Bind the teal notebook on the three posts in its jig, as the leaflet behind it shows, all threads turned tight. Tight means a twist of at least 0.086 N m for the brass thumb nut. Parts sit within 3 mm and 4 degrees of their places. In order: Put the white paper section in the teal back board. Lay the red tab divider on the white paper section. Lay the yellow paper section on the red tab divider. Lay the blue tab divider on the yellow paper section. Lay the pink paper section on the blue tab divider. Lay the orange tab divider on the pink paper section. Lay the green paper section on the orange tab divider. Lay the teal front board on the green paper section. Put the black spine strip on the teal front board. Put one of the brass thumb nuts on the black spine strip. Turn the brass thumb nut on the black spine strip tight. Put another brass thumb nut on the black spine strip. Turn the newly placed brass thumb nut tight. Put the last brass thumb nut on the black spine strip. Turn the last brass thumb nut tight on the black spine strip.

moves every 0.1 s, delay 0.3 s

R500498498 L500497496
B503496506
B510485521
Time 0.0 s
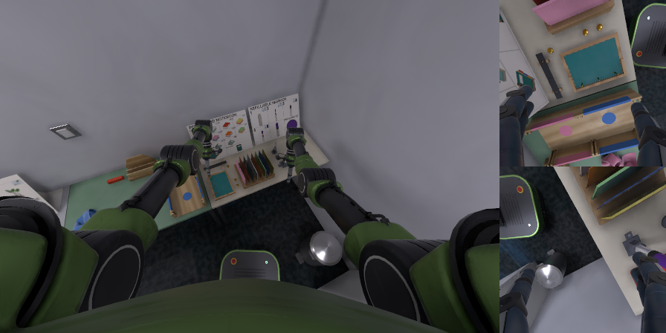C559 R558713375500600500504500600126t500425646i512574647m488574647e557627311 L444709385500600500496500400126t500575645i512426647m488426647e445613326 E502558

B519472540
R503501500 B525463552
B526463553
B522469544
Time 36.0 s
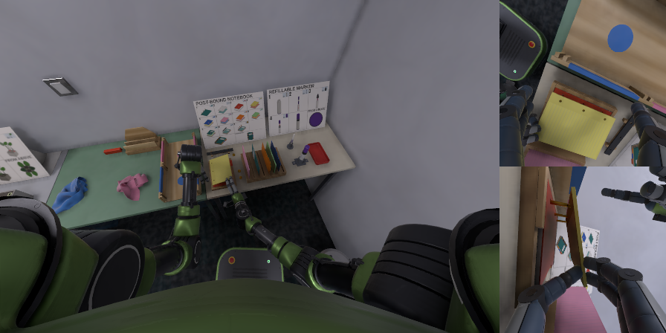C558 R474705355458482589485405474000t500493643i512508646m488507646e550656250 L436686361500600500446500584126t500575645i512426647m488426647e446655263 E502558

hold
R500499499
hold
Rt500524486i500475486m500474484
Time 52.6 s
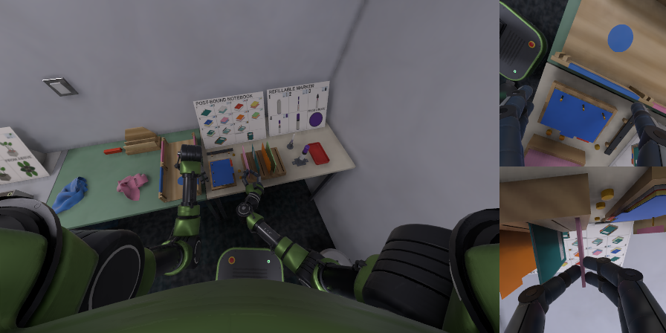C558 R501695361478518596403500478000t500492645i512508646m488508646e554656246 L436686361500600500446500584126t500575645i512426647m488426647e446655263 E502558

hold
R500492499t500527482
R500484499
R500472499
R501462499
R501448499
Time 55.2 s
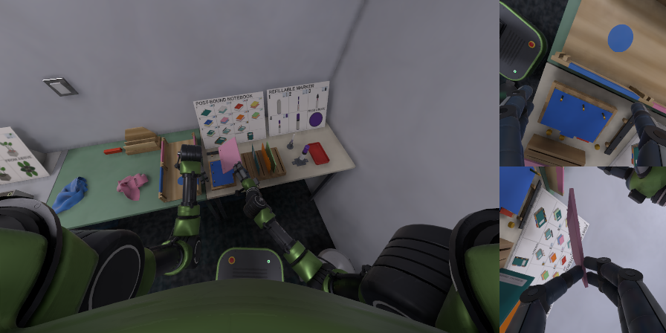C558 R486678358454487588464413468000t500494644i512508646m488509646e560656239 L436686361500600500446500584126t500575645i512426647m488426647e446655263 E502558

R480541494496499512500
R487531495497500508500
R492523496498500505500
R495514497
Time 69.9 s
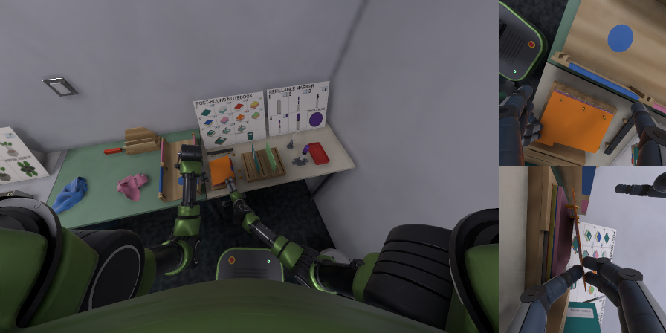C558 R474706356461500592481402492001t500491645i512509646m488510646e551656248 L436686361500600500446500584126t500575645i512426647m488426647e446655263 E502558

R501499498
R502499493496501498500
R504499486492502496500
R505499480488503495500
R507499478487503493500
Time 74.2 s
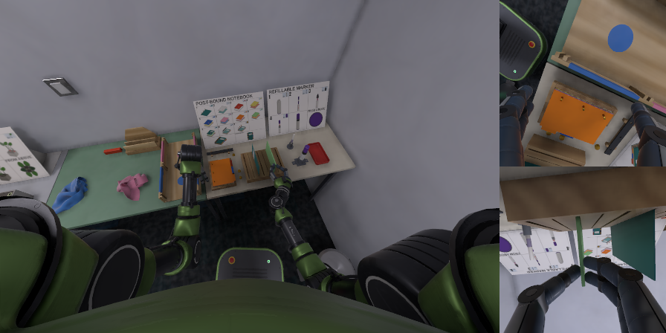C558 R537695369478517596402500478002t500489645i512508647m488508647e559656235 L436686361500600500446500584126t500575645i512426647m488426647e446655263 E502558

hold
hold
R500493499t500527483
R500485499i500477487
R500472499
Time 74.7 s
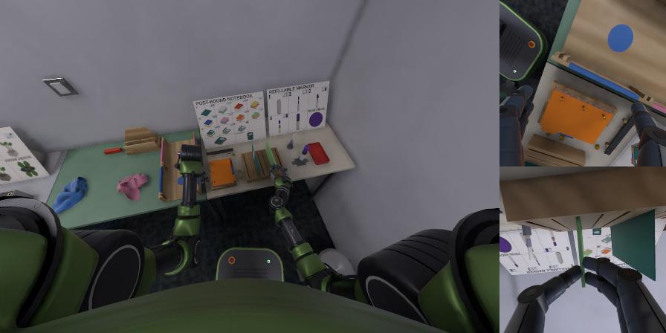C558 R537695369478517596402500478000t500492644i512507646m488507645e559656235 L436686361500600500446500584126t500575645i512426647m488426647e446655263 E502558

R500461499
R500448499
R501438499
R501430499
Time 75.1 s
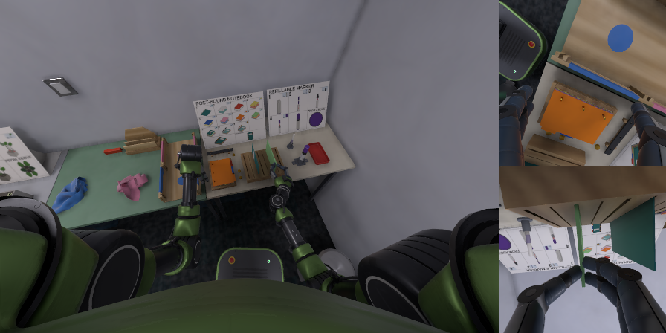C558 R537688369478517596402500478000t500492644i512507646m488507645e560655233 L436686361500600500446500584126t500575645i512426647m488426647e446655263 E502558

R499429499500500501500
R489437497500499507500
R478450494499497514500
R464472491498495523500
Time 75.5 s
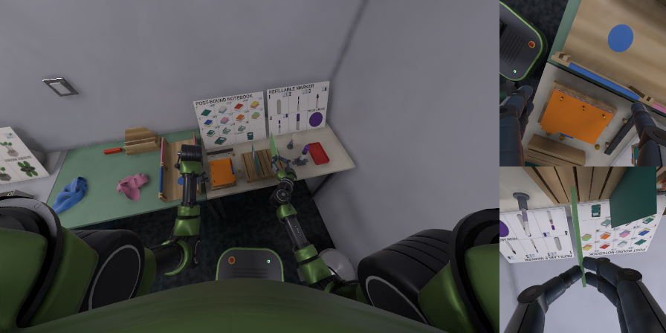C558 R538668369478518596402500478000t500492643i512507646m488507646e561655230 L436686361500600500446500584126t500575645i512426647m488426647e446655263 E502558

R454491488497493529500
R448506487497492533500
R445512486496492534500
R445514487496491535500
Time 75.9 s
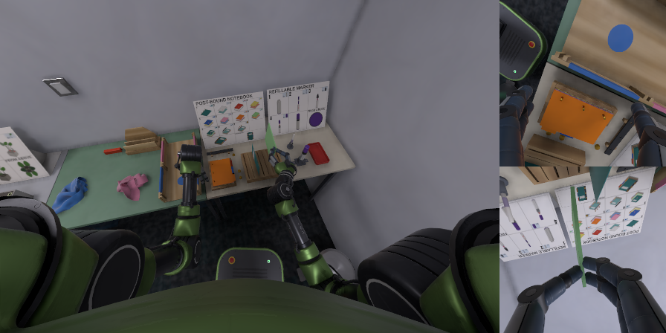C558 R528657367472515595405480475000t500492643i512507646m488507646e562655231 L436686361500600500446500584126t500575645i512426647m488426647e446655263 E502558

R444515486496491535500
R444518486496491536500
R445522486496492536500
R447531487495494534500
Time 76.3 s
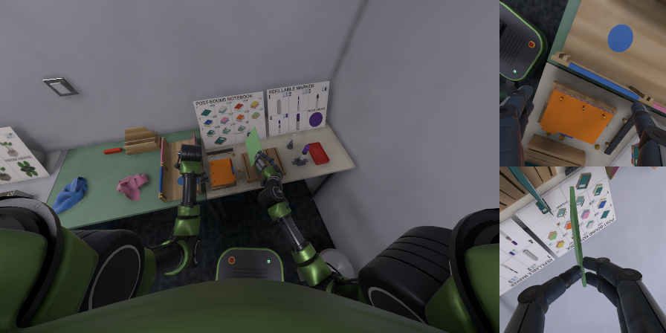C558 R511660364460505591422446468000t500492643i512507646m488507646e563655233 L436686361500600500446500584126t500575645i512426647m488426647e446655263 E502558

R450541487495495532500
R454551488495497529500
R458557489495498527500t500526484m500476486
R462560490495498524500
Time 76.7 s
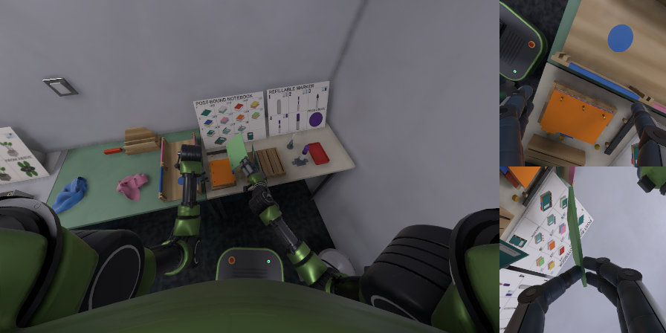C558 R493669360454492589450420467000t500492643i512507646m488507646e562656236 L436686361500600500446500584126t500575645i512426647m488426647e446655263 E502558

R466558491495499521500
R473551492495499517500
R480542493496499512500
R487531495497499508500
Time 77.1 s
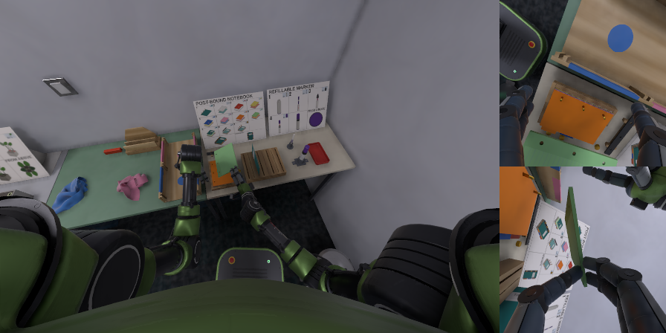C558 R481687357456483588474408470000t500492643i512507646m488507646e558656242 L436686361500600500446500584126t500575645i512426647m488426647e446655263 E502558

R492523497498499505500
R495514498
hold
Rt500525485i500476486m500475486
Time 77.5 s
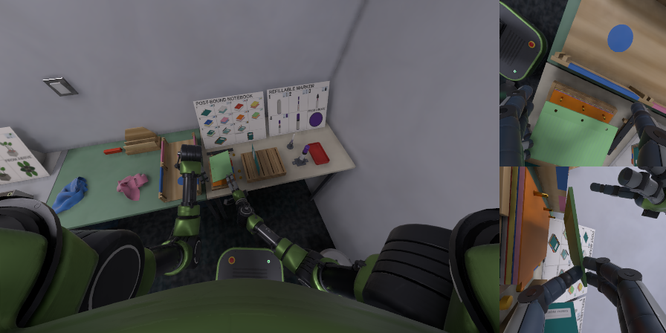C558 R475698356458482589485405473000t500493643i512507646m488507646e553656247 L436686361500600500446500584126t500575645i512426647m488426647e446655263 E502558

hold
hold
R501502498501501501500
R501506498502501502500
R500509498503501502500
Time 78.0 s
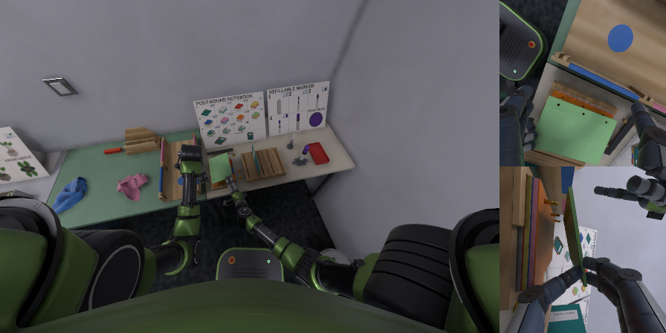C558 R474700356458482589486404474000t500492643i512507646m488507646e552656248 L436686361500600500446500584126t500575645i512426647m488426647e446655263 E502558

R500509498503501503500
hold
hold
R500501499
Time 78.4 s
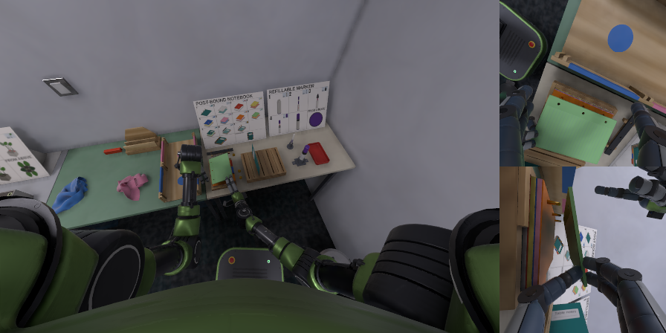C558 R474702355459480589488405472000t500492643i512507646m488507646e550656249 L436686361500600500446500584126t500575645i512426647m488426647e446655263 E502558

hold
hold
hold
R501501499
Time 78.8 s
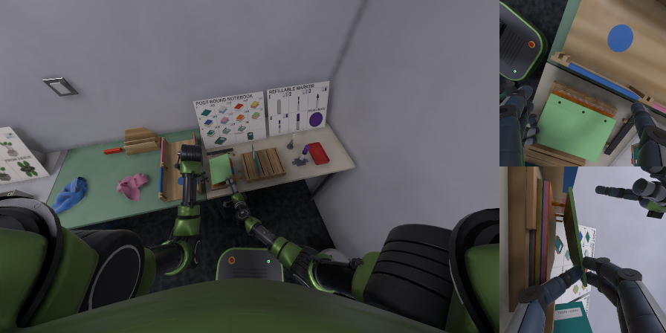C558 R474703355460478589489405471000t500492643i512507646m488507646e550656250 L436686361500600500446500584126t500575645i512426647m488426647e446655263 E502558

R500503499500501500500
R500504499t500524486m500474485
R500505499499501499500
R500504500497500499500
R500502500494500499500
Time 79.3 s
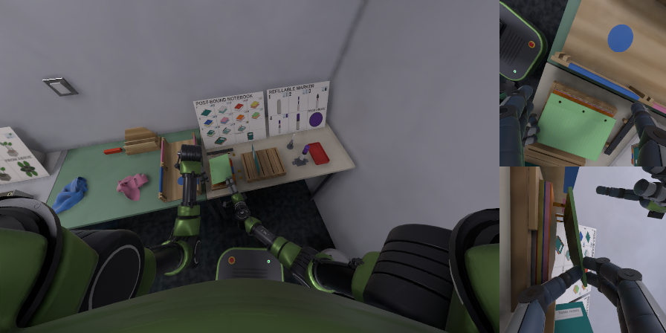C558 R474704355460478589489405471000t500492643i512507646m488507646e549656250 L436686361500600500446500584126t500575645i512426647m488426647e446655263 E502558

hold
hold
hold
hold
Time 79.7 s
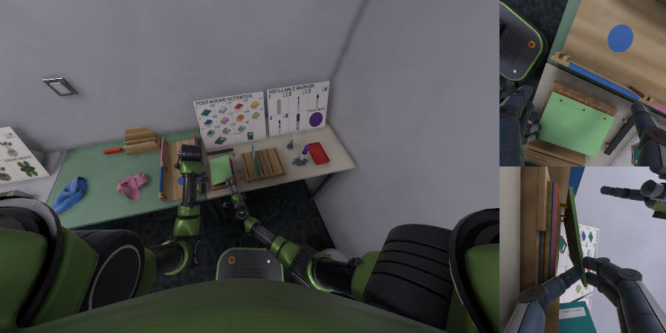C558 R474706355460482590488404475000t500492643i512507646m488507646e549656250 L436687361500600500446500584126t500575645i512426647m488426647e446655263 E502558

hold
Rt500519491i500481490m500480489
Rt500506497i500493497m500493497
Rt500499500i500501500m500501500
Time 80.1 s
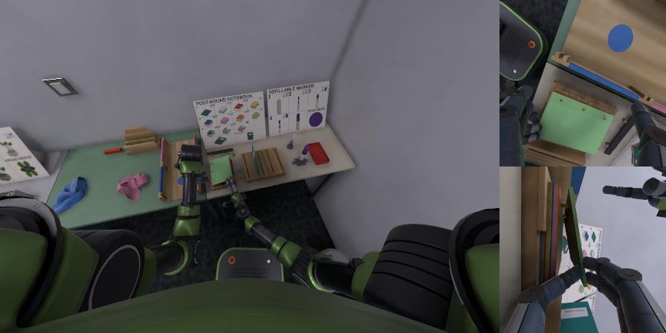C558 R474706355460483590488403477001t500490644i512509646m488509647e549656250 L436686361500600500446500584126t500575645i512426647m488426647e446655263 E502558

Rt500498500i500502500m500502500
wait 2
R501500498499500499500
R502500493496501498500
R504500485491502496500
R505499479488503495500
R506498477487503493500t500498501i500502500m500502500
R511497484492502489500t500498502
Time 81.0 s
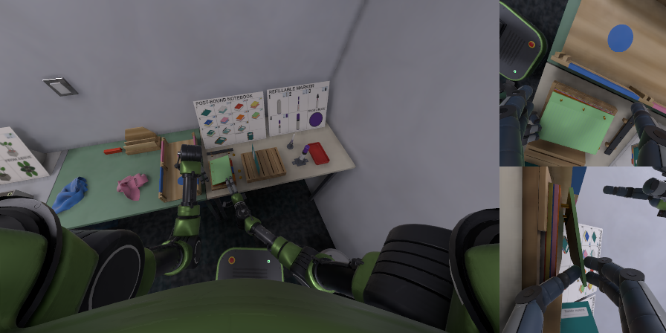C558 R474706355461486591486403479003t500489644i512510646m488510646e551656248 L436687361500600500446500584126t500575645i512426647m488426647e446655263 E502558

R518495493497501483500
R527491501503501475500
R535488505506501468500
R540486506508501463500
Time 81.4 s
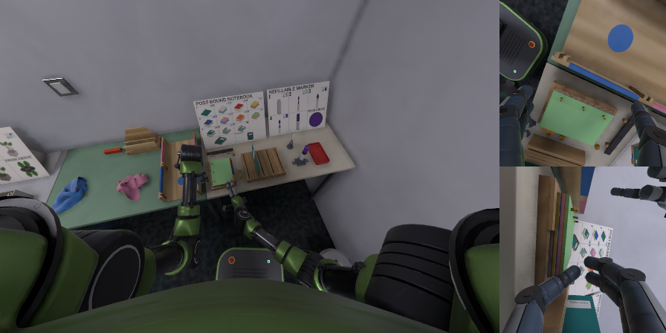C558 R477706349463500593477403491006t500488645i512511646m488511646e556656244 L436686361500600500446500584126t500575645i512426647m488426647e446655263 E502558

R543485507509501461500
R544485507509501461500
R543485507509501461500
R543486507509501461500
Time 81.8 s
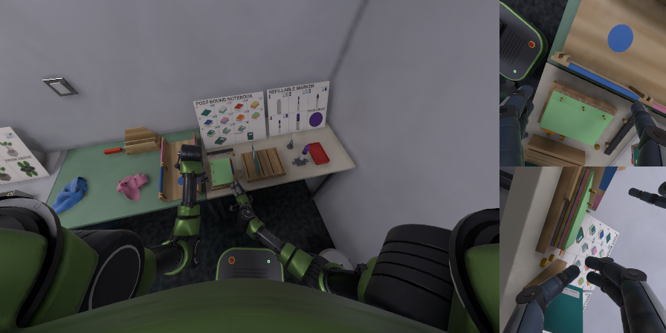C558 R487703350464508593446417486007t500487646i512512646m488512646e559656241 L436687361500600500446500584126t500575645i512426647m488426647e446655263 E502558

R543486507509501461500
R543486507509501461500
R542486507509501462500
R538487506508502466500
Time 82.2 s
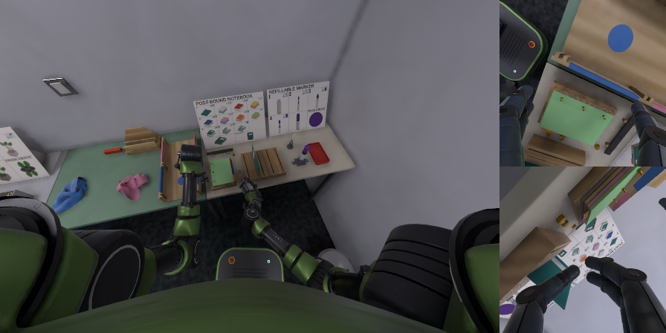C558 R501698353469514594417448480007t500487646i512512646m488512646e562656238 L436686361500600500446500584126t500575645i512426647m488426647e446655263 E502558

R531489505507502471500
R520493503505501481500
hold
hold
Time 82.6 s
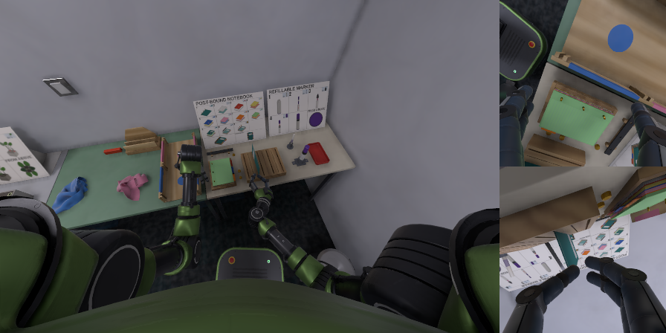C558 R514694355476517596403487478007t500487646i512512646m488512646e563655235 L436686361500600500446500584126t500575645i512426647m488426647e446655263 E502558

R501499499
hold
hold
R498501508
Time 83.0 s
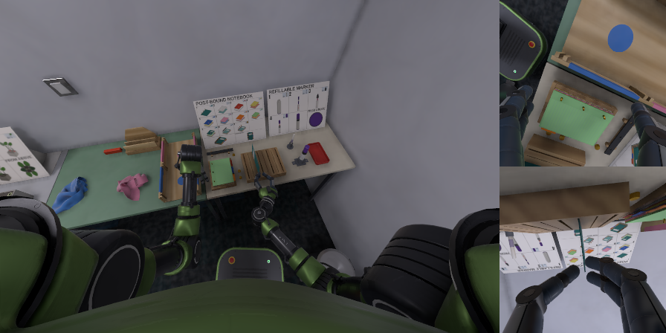C558 R518693356478517596402500478007t500487646i512512646m488512646e564655234 L436686361500600500446500584126t500575645i512426647m488426647e446655263 E502558

R495502517
R494502521
R494502520499500500500
R496502516
R497502513
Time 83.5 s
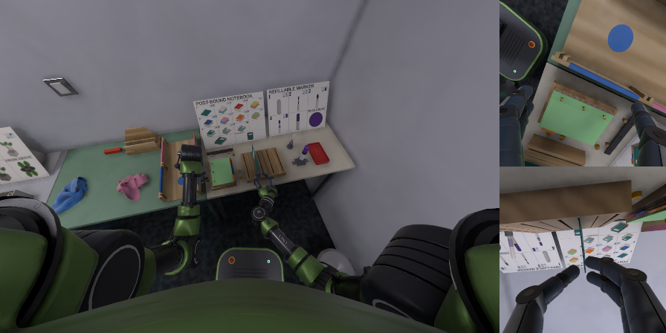C558 R517694359478517596402500478007t500487646i512512646m488512646e561656237 L436686361500600500446500584126t500575645i512426647m488426647e446655263 E502558

hold
R499500504
hold
Rt500504500i500496500m500497500
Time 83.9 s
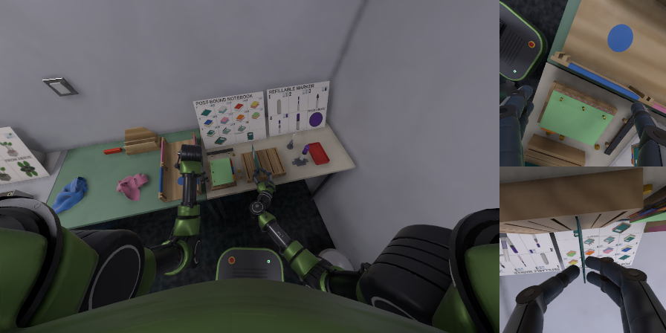C558 R516695364478518596402500478007t500487646i512512646m488512646e558656241 L436686361500600500446500584126t500575645i512426647m488426647e446655263 E502558

Rt500505500m500496500
Rt500505500i500495500m500496500
Rt500505500i500495500m500496500
Rt500501500i500499500m500498500
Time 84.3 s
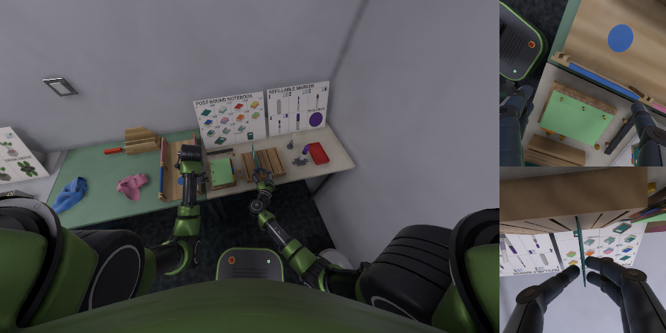C558 R515695365478518596402500478004t500489646i512510646m488511646e558656241 L436686361500600500446500584126t500575645i512426647m488426647e446655263 E502558

Rt500512494i500491496m500491496
Rt500523485i500482490m500483490
Rt500531478i500475485m500476486
Rt500529480i500476486
hold
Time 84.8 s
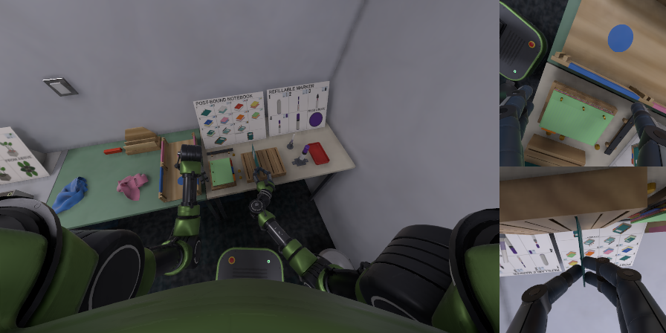C558 R515695365478518596402500478000t500494645i512507646m488507646e558656241 L436686361500600500446500584126t500575645i512426647m488426647e446655263 E502558

hold
R500493499
R500485499
R500474499
R500463499
R500450499
R501439499
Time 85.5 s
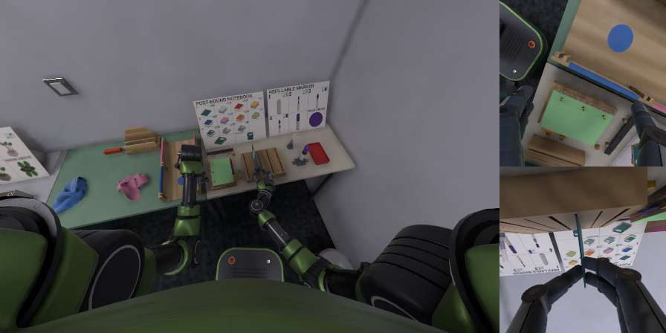C558 R515692365478518596402500478000t500494644i512506646m488507646e559656240 L436686361500600500446500584126t500575645i512426647m488426647e446655263 E502558

R501432499
R500431499501500501500
R495438498500500506500
R490450496499499513500
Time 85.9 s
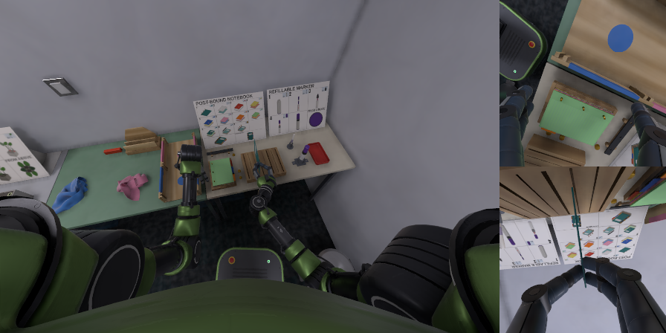C558 R515677365478518596402500478000t500494644i512507646m488507646e561656238 L436686361500600500446500584126t500575645i512426647m488426647e446655263 E502558

R483470495497497522500
R478488494496496528500
R475503493496495532500
R473510492495495534500t500527482i500476486m500476487
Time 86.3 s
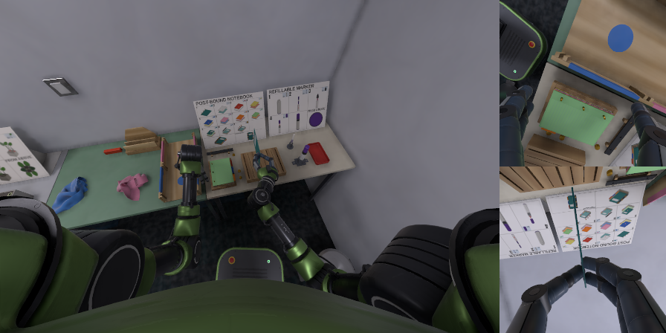C558 R514659364477517596403493478000t500494644i512507646m488507646e560656238 L436686361500600500446500584126t500575645i512426647m488426647e446655263 E502558

R473514492495495535500
R472516492494495535500
R471520492494496535500
R470524491494496535500
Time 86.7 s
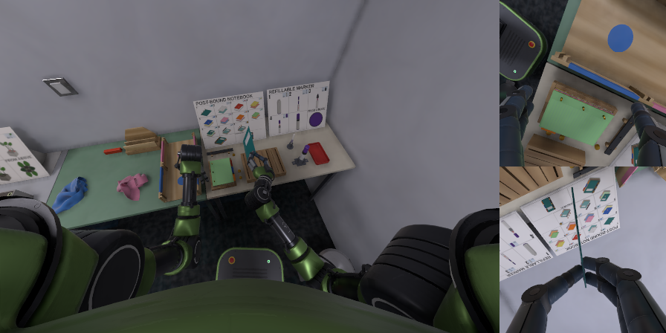C558 R505659363467512594412459474000t500494644i512506646m488507646e561656238 L436686361500600500446500584126t500575645i512426647m488426647e446655263 E502558

R467533491494496534500
R465541491494497533500
R463550490494498530500
R464556490494499527500
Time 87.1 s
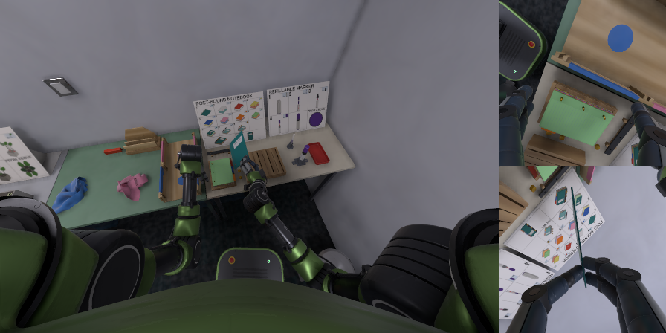C558 R496665360460503592435428474000t500494644i512506646m488507646e561656238 L436686361500600500446500584126t500575645i512426647m488426647e446655263 E502558

R465557490495499523500
R468556491495499520500
R474548493496499516500
R481540494497499512500
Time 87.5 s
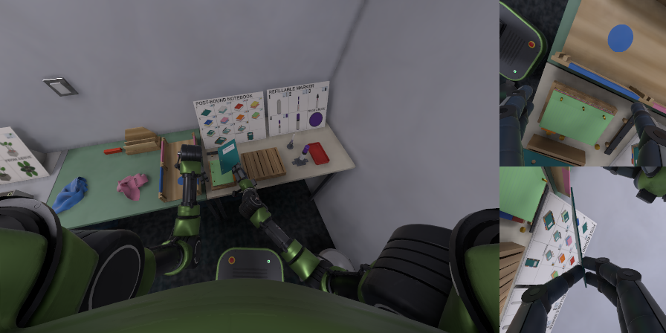C558 R484680358459494591463410478000t500495644i512506646m488507646e558656241 L436686361500600500446500584126t500575645i512426647m488426647e446655263 E502558

R488530496498499508500
R492522497498499505500
R496514497
R498507498
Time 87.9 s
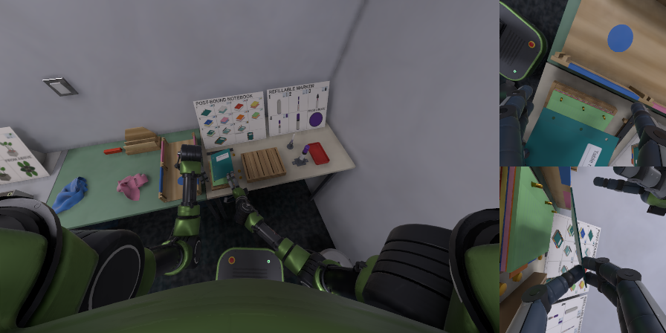C558 R476695356460491591479404481000t500495644i512506646m488507646e554656246 L436686361500600500446500584126t500575645i512426647m488426647e446655263 E502558

hold
hold
hold
R500503500500500501500
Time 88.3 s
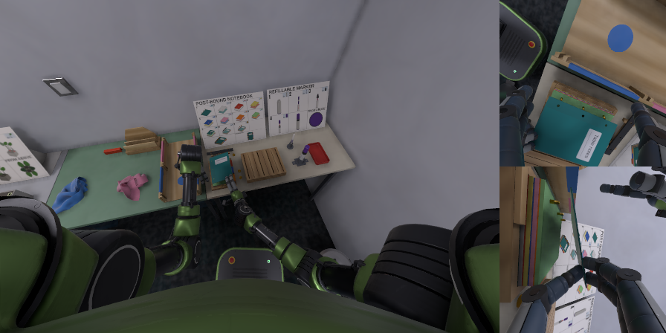C558 R475700356460491591483403482000t500495644i512506646m488507646e553656247 L436686361500600500446500584126t500575645i512426647m488426647e446655263 E502558

R500506500500500502500
R500510500
R500510499499500503500
R500508499
hold
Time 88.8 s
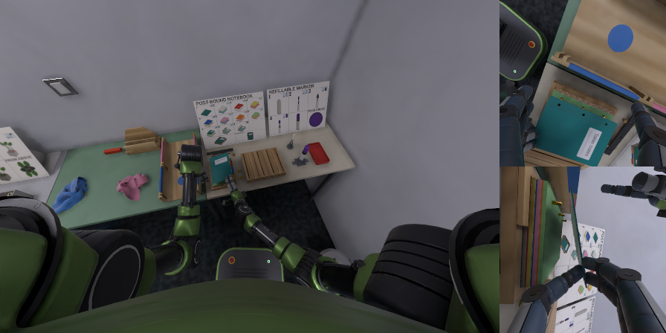C558 R474701356460490591484403482000t500495644i512506646m488507646e552656248 L436686361500600500446500584126t500575645i512426647m488426647e446655263 E502558

Rt500526483i500475485m500475486
hold
hold
R500501499
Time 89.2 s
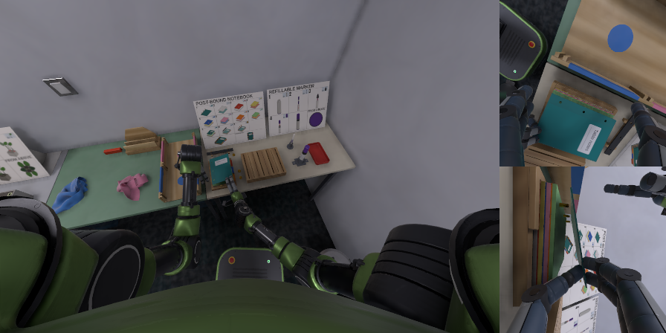C558 R474704356460490591486402483000t500495644i512506646m488507646e551656248 L436686361500600500446500584126t500575645i512426647m488426647e446655263 E502558

R500502499
R500504499500500499500
R500504499498500499500
R500503500496500499500
R500502500495500499500
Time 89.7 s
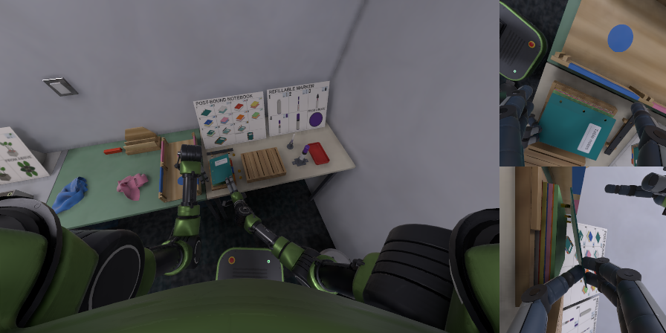C558 R474705356460490591486402483000t500494644i512506646m488507646e551656248 L436686361500600500446500584126t500575645i512426647m488426647e446655263 E502558

R500500500496500499500
hold
hold
hold
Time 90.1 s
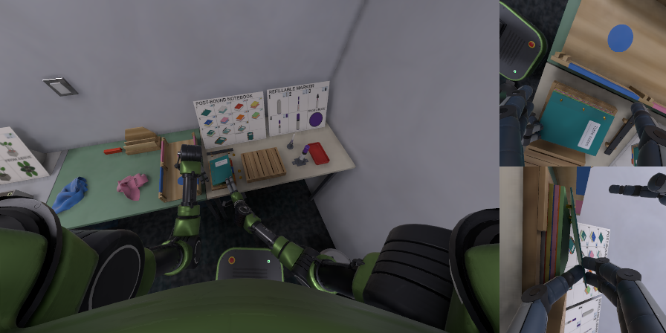C558 R474706356460494591485402487000t500494644i512506646m488507646e551656249 L436686361500600500446500584126t500575645i512426647m488426647e446655263 E502558

hold
Rt500520489i500480490m500481490
Rt500507497i500493497m500493497
Rt500499500i500501500m500501500
Rt500498500i500502500m500502500
Rt500497500i500503500m500503500
Ri500503500m500503500
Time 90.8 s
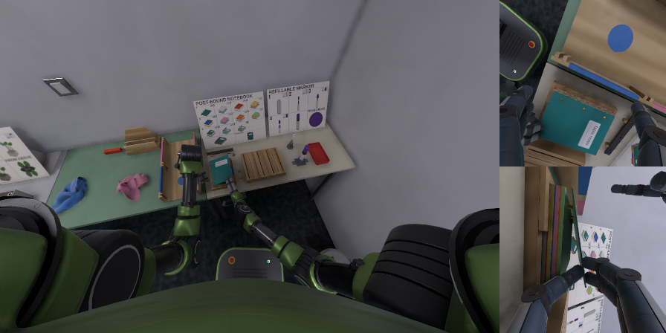C558 R474706356460496592484402489000t500493645i512508646m488508646e551656249 L436686361500600500446500584126t500575645i512426647m488426647e446655263 E502558

Rt500497500
R501500500m500501500
R501500499499500500500t500497500m500499500
R502500493496501498500
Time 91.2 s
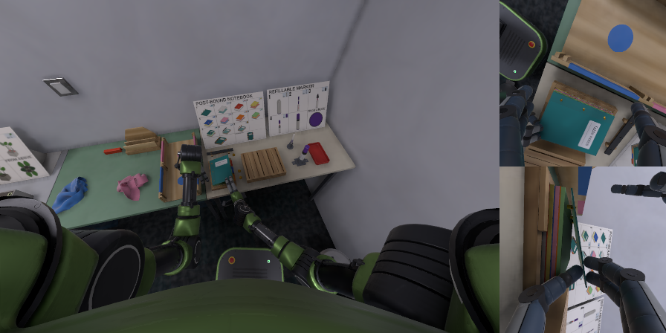C558 R474706356460496592484402489003t500491644i512511646m488512646e551656249 L436686361500600500446500584126t500575645i512426647m488426647e446655263 E502558

R504499485491502496500t500498500
R504499479488502495500
R506498476487502494500t500496501i500504500m500505500
R510494477490502496500t500487501i500513500m500514500
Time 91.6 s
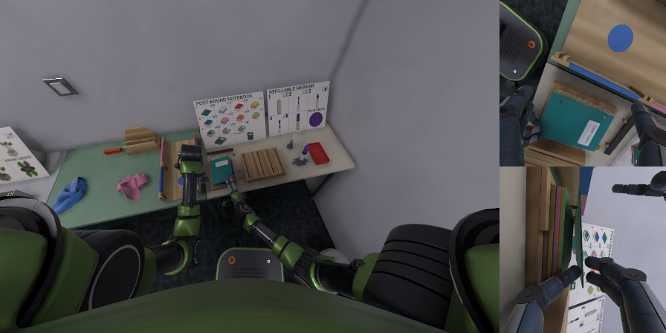C558 R474706355461500592482402492006t500488644i512511647m488511646e552656247 L436687361500600500446500584126t500575645i512426647m488426647e446655263 E502558

R517488477t500479501i500521500m500522500
R525481476t500474500i500526500m500526500
R531476472t500472500i500528500m500528500
R536472469t500472500i500528500m500528500
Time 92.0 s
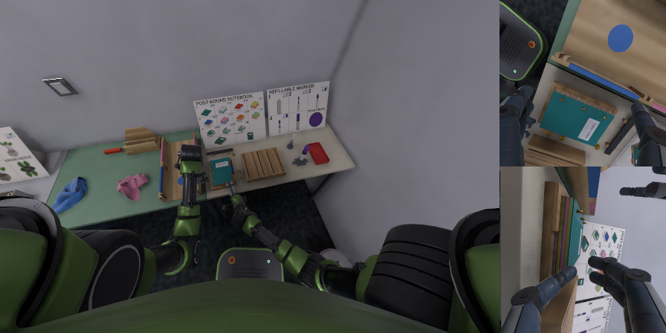C558 R477705348463513592477403505029t500476645i512522647m488523646e557656243 L436686361500600500446500584126t500575645i512426647m488426647e446655263 E502558

R537471468t500472500i500527500m500528500
R533473471t500475500i500526500m500526500
R528477476i500517499
R518485485t500492499
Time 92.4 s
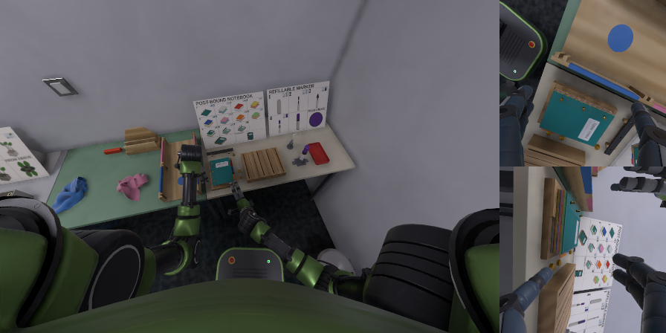C558 R487697339463514592477403506098t500442646i512557648m488557647e568655233 L436686361500600500446500584126t500575645i512426647m488426647e446655263 E502558

hold
R503497497
hold
hold
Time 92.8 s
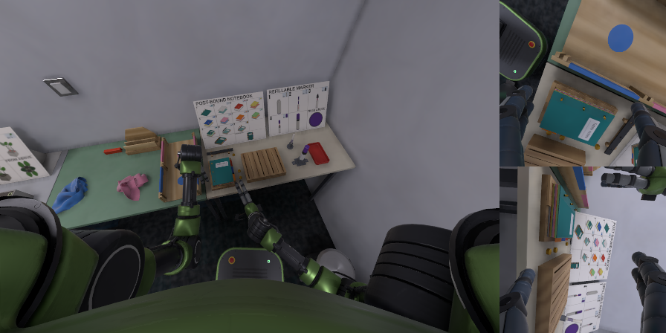C558 R494692333463514592477403505126t500425645i512573647m488574647e576653227 L436686361500600500446500584126t500575645i512426647m488426647e446655263 E502558

hold
hold
hold
R501500499
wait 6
